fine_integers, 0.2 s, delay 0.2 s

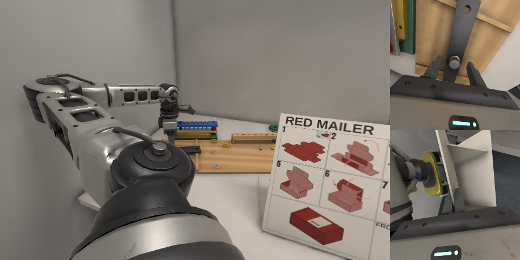R 242 -111 174, -46 35 -81, 87 0 -49, 3. L 119 602 65, 0 0 -100, -19 -98 0, 59. Base. Head 74 29. Camera 66 87 405, 25 84 -48, 96 -28 0
24163,-11061,17401,-18709,-17037,1535,265,11909,60221,6481,31264,-2962,-47,5886,0,0,0,12841,5030

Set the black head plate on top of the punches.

24158,-11082,17526,-18683,-16992,1596,0,11786,60154,5181,31254,-2973,-69,5885,-2,2,1,12834,5028
